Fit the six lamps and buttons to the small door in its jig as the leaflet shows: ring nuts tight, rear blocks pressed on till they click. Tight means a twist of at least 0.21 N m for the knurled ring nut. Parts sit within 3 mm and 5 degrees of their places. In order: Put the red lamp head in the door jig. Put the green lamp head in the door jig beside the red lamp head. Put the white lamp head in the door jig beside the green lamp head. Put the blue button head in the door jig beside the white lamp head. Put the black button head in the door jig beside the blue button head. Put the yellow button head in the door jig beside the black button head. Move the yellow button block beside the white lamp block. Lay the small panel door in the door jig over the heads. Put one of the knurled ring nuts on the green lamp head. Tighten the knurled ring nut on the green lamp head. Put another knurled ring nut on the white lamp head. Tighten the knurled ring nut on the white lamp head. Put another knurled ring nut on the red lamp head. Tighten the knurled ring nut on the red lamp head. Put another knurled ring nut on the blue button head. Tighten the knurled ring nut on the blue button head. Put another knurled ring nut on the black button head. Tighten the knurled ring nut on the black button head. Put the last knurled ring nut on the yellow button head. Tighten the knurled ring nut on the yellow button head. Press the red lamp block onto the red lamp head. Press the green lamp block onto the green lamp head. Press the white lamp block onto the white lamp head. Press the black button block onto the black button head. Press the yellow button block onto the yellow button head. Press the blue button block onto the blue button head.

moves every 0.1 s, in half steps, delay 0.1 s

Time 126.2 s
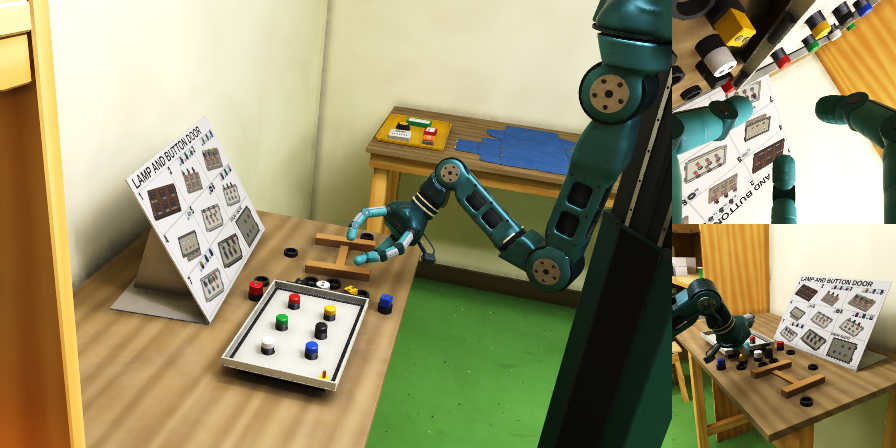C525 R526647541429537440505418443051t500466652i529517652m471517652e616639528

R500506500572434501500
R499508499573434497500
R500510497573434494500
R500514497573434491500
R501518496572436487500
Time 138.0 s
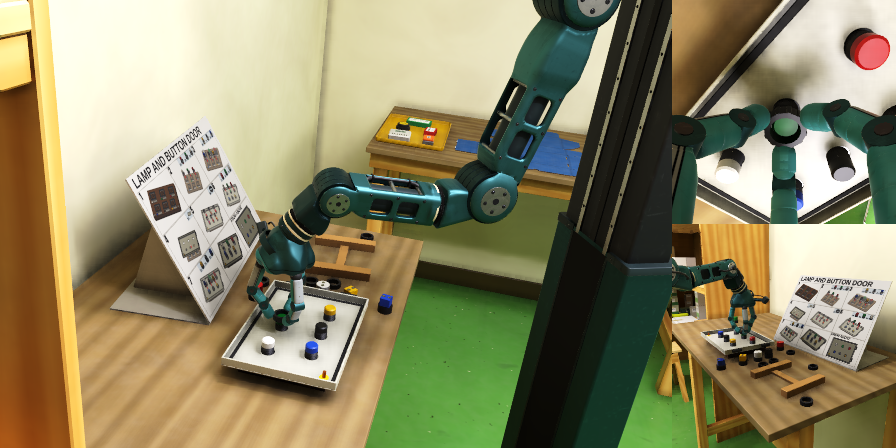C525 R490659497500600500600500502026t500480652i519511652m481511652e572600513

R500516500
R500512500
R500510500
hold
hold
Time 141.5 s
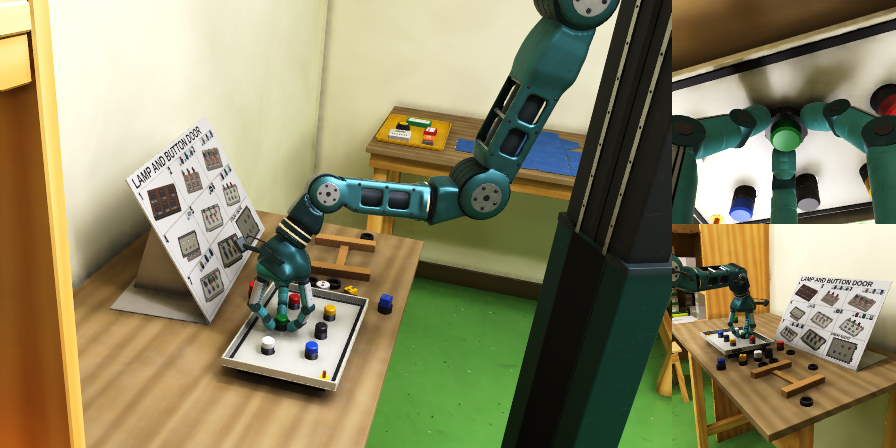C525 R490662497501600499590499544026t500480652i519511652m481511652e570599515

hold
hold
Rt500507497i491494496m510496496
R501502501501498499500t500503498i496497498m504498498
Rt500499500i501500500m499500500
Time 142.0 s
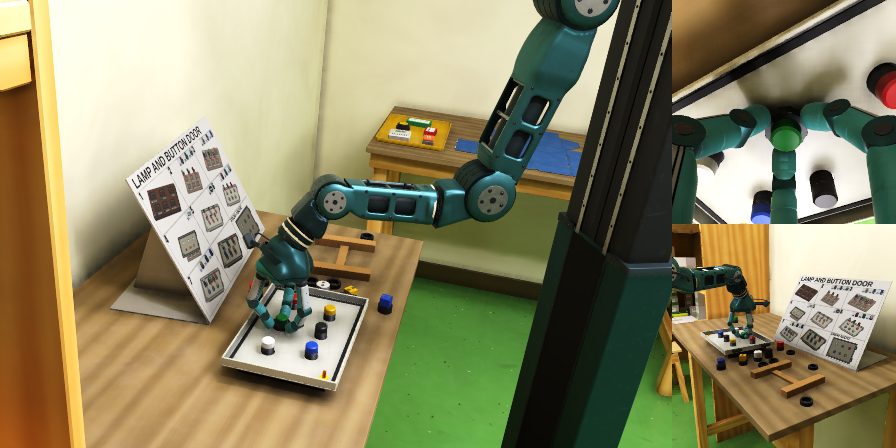C525 R490662497500600499595501532026t500480652i519511652m481511652e572600514

R503500503500492500500
R503500503500460500500t500499500i502501500m499501500
R501502501501424499500t500498500i502501500m498501500
R500502500500404500500t500497500i503502500m497502500
R500500500499394501500t500498499i502501500
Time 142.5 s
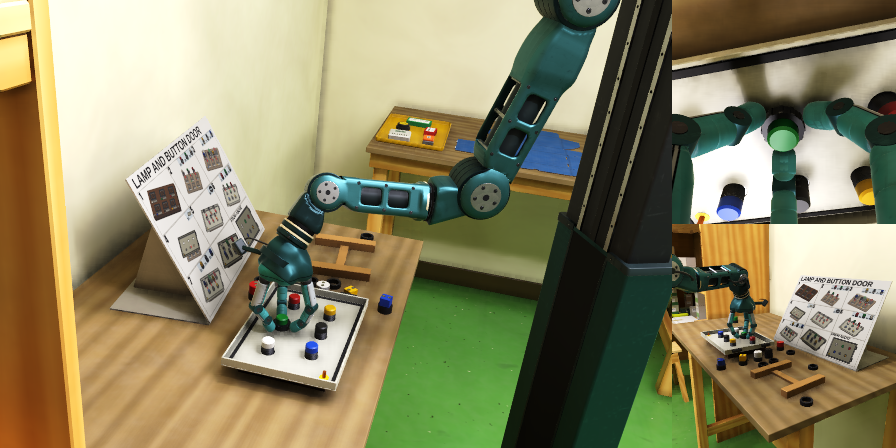C525 R490663498501600500575499566032t500476653i522512652m479512652e569599515

R497498500499388501500
R496498502500386500500t500499500
R496498502500386500500
R497498500500386500500t500499501
R497500500500386500500
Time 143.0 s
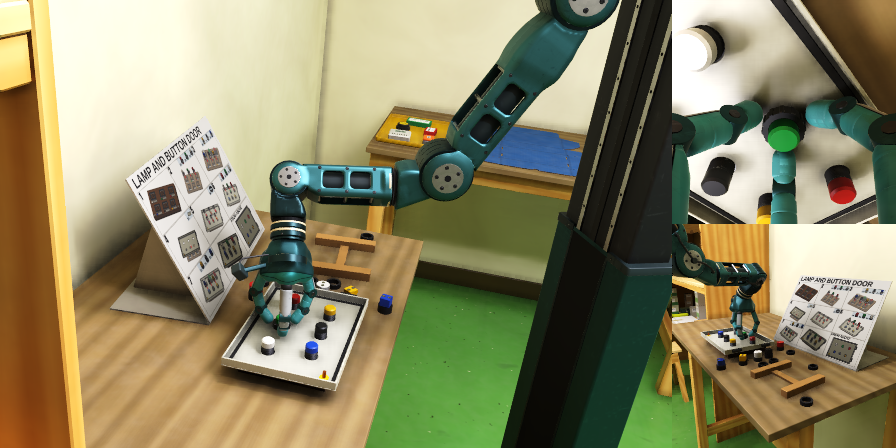C525 R490663498499600500480500598036t500474652i523513652m477513652e554593517

R499500499501386499500t500499500
R499498499501386499500
R499498499501386499500
R500498500501388499500
R500498500500388500500
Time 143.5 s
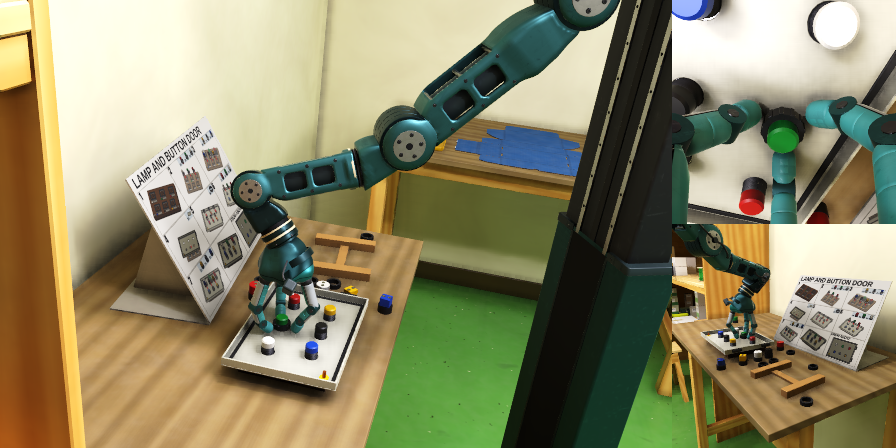C525 R490663498500600500404500529037t500473652i523513652m477513652e534579511

R500498500500386500500
R500500500501384501500
R499500499501386501500
R501500499501386501500
R499500499501386501500
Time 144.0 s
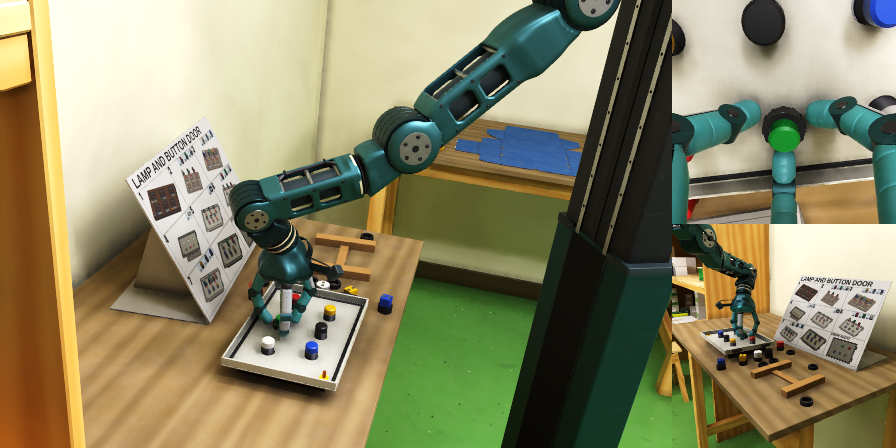C525 R490662498501600499428500430037t500473652i523513652m477513652e534577502

R500502500500386503500
R500500500500386503500
R501500501500386503500
R501500499500386503500
R501502499500386503500
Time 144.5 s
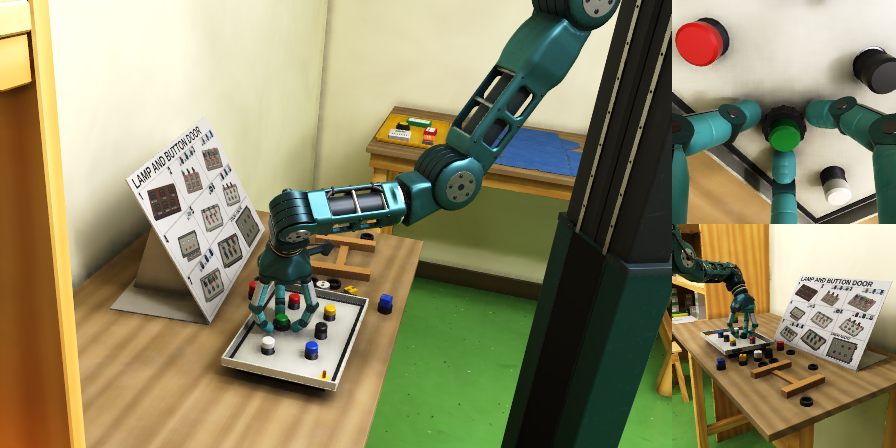C525 R490662498501600499527499404037t500473652i523513652m477513652e553591503

R500502500500386503500
R501500501499386501500
R501500501499392501500
R499500501497400503500
R497500500497416503500
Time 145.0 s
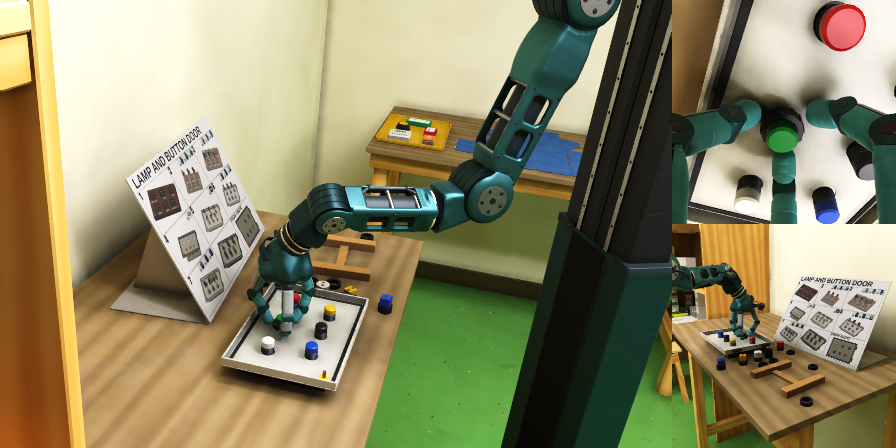C525 R490663498501600501597499475037t500473652i523513652m477513652e569599510

R497500500499454501500
R500500500499486501500
R500500500499498501500
hold
hold
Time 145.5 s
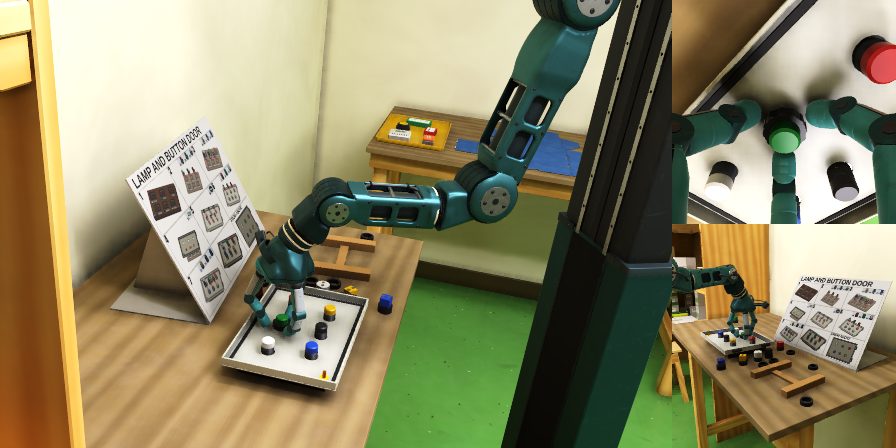C525 R490663498500600500600500505037t500473652i523513652m477513652e572600513

R501502499t500504500i497498500m503498500
R503502497t500505500i496498500m504498500
R503502497500502500500m504498500
Rt500505500i496498500m504498500
Rt500499500i501500500m504498500
R501502501501508499500t500499500m504497500
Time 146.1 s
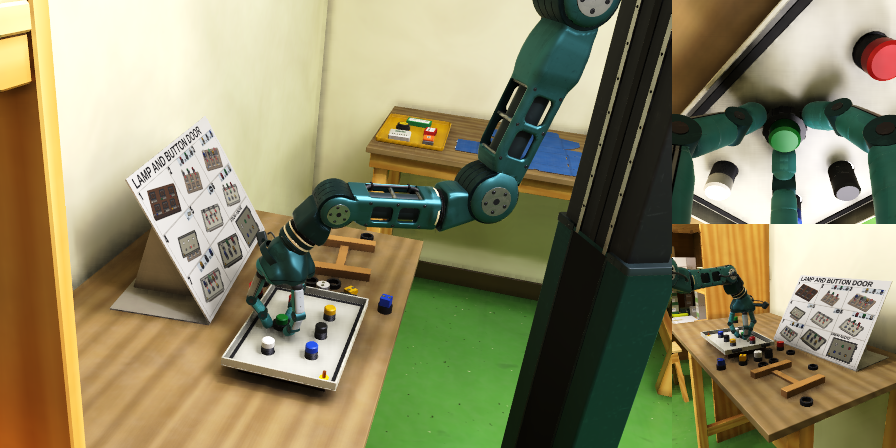C525 R490663497499600500600501504029t500477653i521512653m481511652e572600513

R501502501500540497500t500505498i494496497m505497497
R500502500499576499500t500511496i488493495m510494495
R500502500500596500500t500516494i483490492m514491492
R500502500501608499500t500514494i486492493m513492493
R500502500501614499500t500514494i485491493m514491492
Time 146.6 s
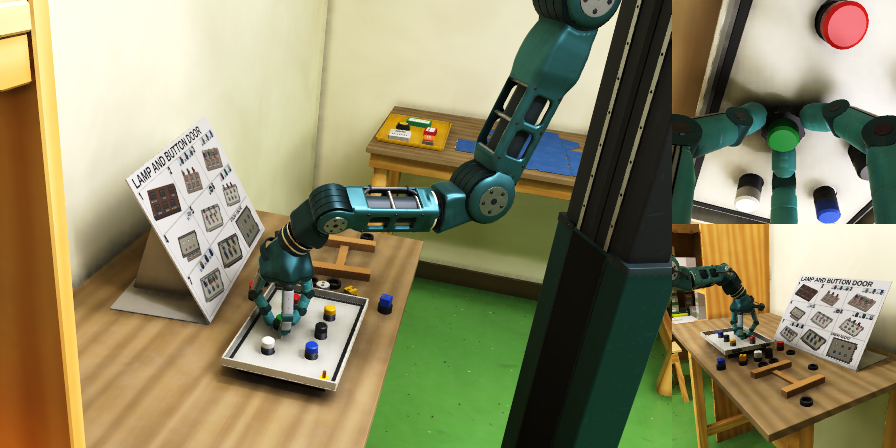C525 R490663497500600499590499457026t500477652i519511652m483510652e569599510

R500502500501614499500m514491492
R501502499501614499500m514491492
R501500499501612499500m514491492
R503500500499612499500
R501500501499614499500
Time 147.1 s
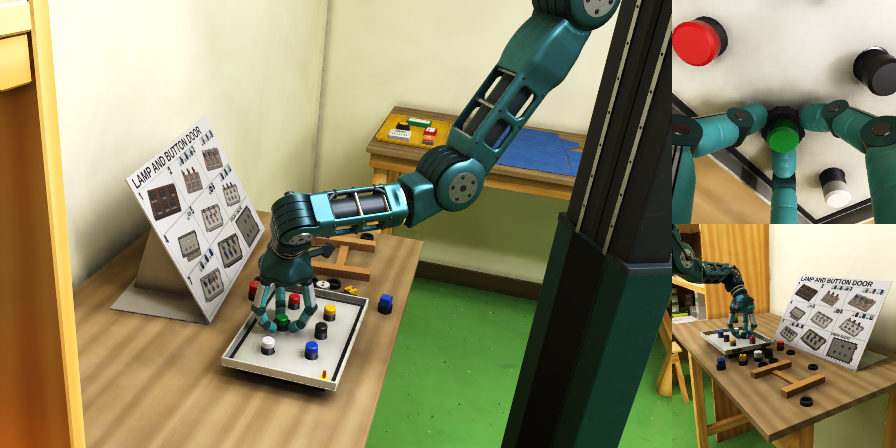C525 R490663497499600500506500400025t500478652i518511652m483510652e552590502

R501500499500614497500
R501500499500614497500
R503500500499614499500t500511496i488492494m512492494
R503500500500612500500t500513495i487491493m513491493
R503500500500612500500t500511496i488492494m512491494
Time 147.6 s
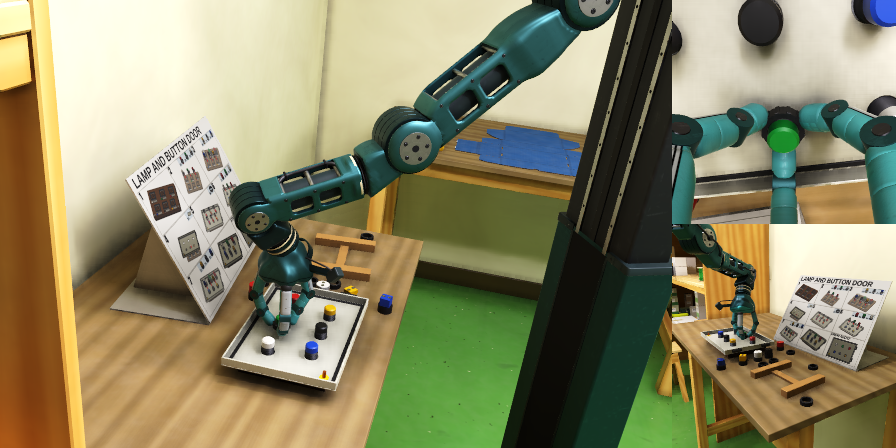C525 R490663498500600500415500447025t500478652i518511652m483510652e533576502

R501500499499614499500t500512495i487491493m514490492
R501500499497614500500t500513494i486490492m514490491
R501500499499614501500i486490492m515489491
R501500499499614501500i486490492m514490492
R501500499499612501500i485490492m514490492
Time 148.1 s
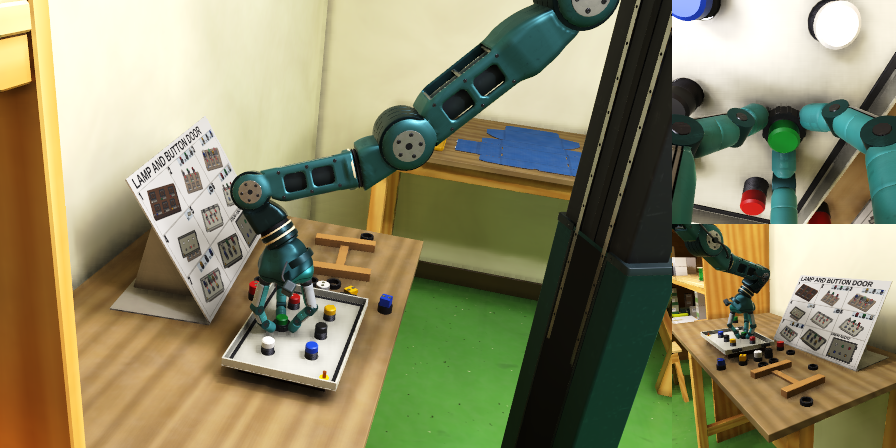C525 R490663498500600501413500549025t500479652i519511652m483510652e536580512

R501500499499614501500i485490492m514490492
R501500499499614501500i485490492m514489492
R500500500499614501500i485490492m514489492
R500500500501614501500i485490492m514489492
R500500500501614501500i485490492m514489492
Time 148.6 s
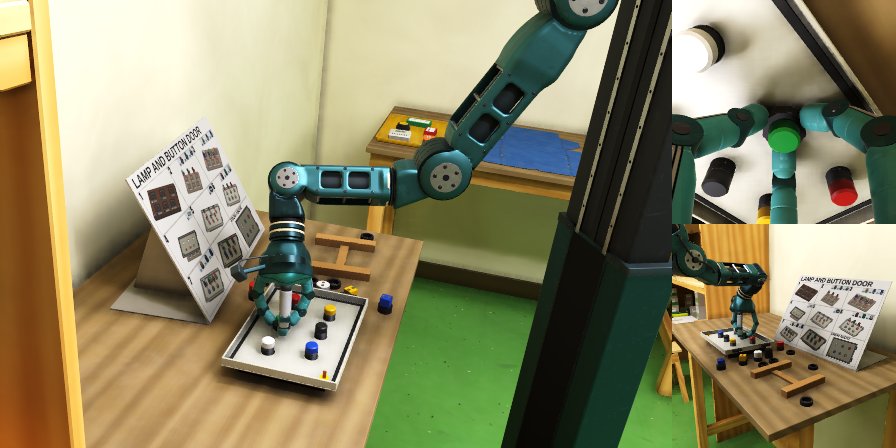C525 R490663498501600500500500600025t500479652i519511652m483510652e555594517

R500500500501614501500i485489492m514489492
R500500500501610501500i485489492m514489492
R500500500503602503500i485489492m514489492
R500500500502584504500i485489492m513489492
R500500500502548504500i485489492m513489492
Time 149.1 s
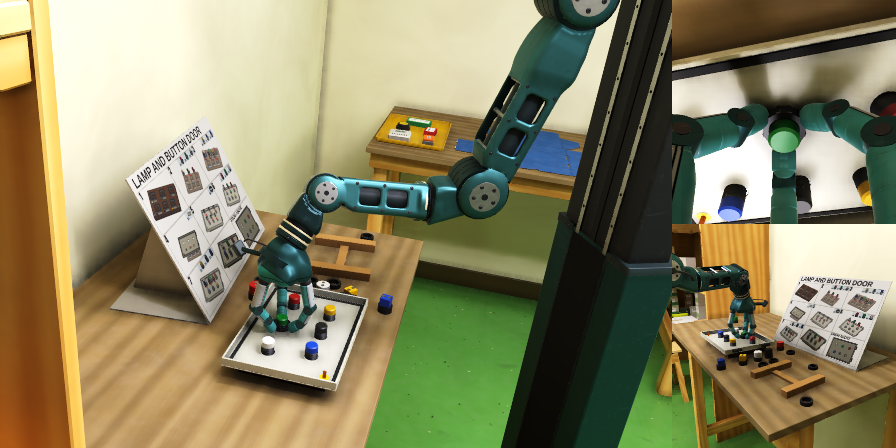C525 R490663497502600499586499551025t500479652i519511652m483510652e570599515

Ri485489492m513489492
R500500500501502501500i485489492m513489492
Ri485489492m513489492
Ri485489492m513489492
Rt500508496i490493495m509493495
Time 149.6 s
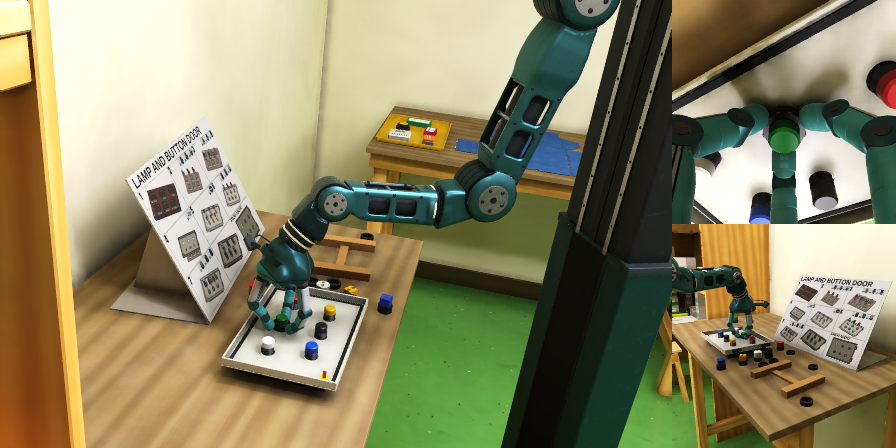C525 R490663497500600500595500532025t500479652i519511652m483510652e572600514

R500496500t500502499i498498499m502498499
R501494501t500499500i501500500m499500500
R500496500500498500500t500499500i501501500m499501500
R500496500500486500500t500499500i501501500m498501500
R501496501500452500500t500498500i502501500m498501500
R500498503500420500500t500497500m497501500
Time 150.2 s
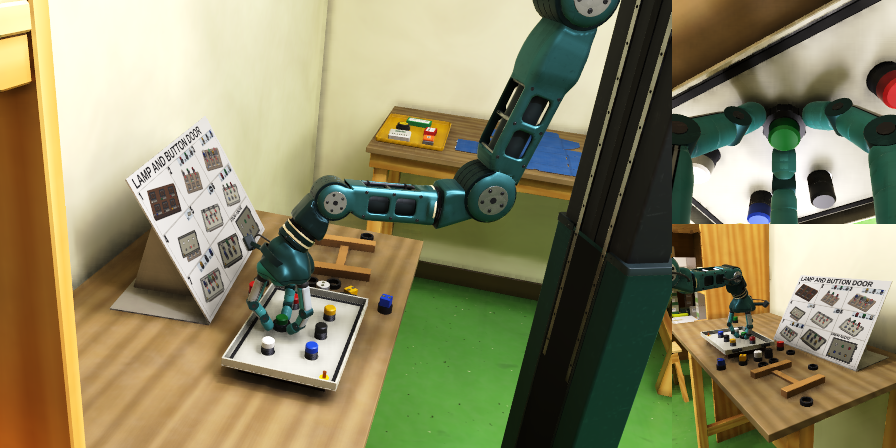C525 R490663497500600500593500536030t500476652i521512652m481511652e572600514

R499502501500400500500
R497502500500390500500
R497500500500386500500i501501500m498501500
R497498500500386500500
R497500500499386499500
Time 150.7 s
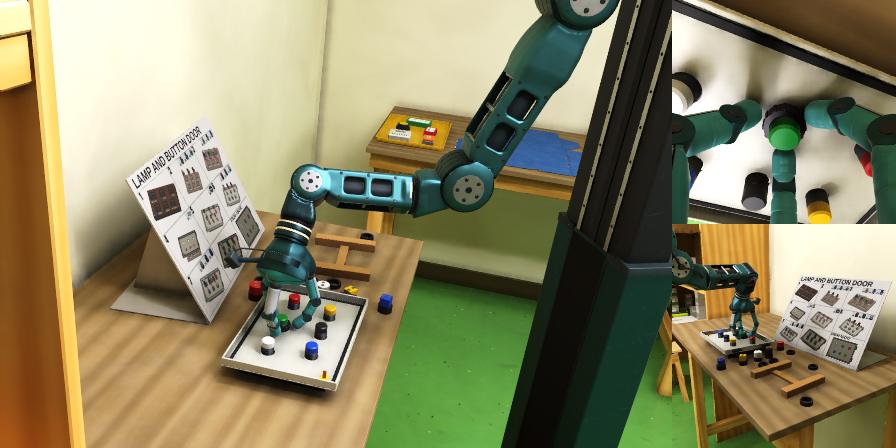C525 R490663497500600501528499596035t500473652i522513652m478513652e561596516

R500500500499384499500m499501500
R500500500500386500500
R500500500501386499500
R500500500501386499500
R499498499501386499500
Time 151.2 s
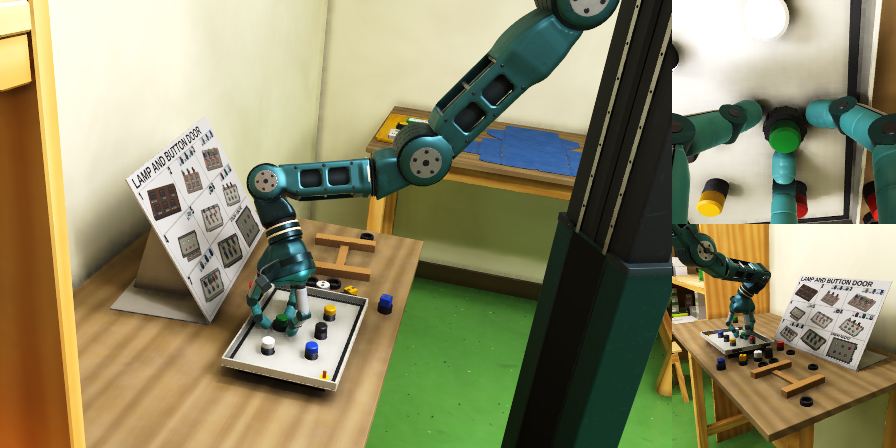C525 R490663498499600500429500570037t500473652i523513652m477514652e541585514

R500498500501386499500
R500498500503386500500
R500500500501386501500
R500500500501388501500
R500500500503424500500
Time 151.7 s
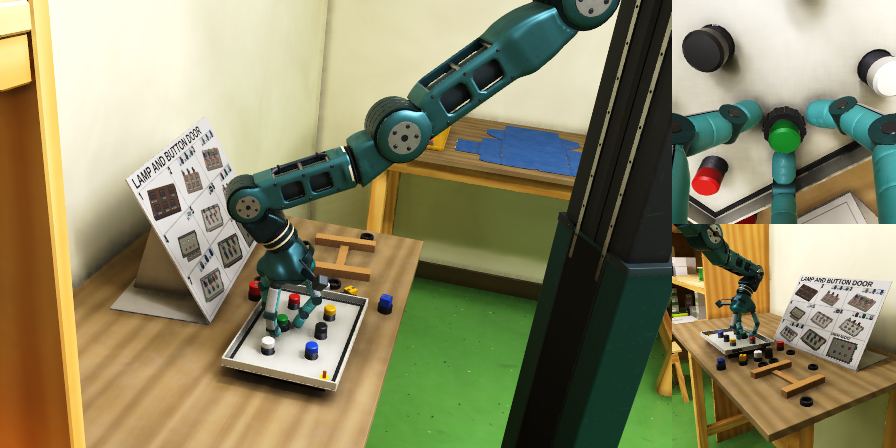C525 R490663497500600499404500471037t500473652i523513652m477514652e531574505

R501500499503470500500
hold
hold
hold
hold
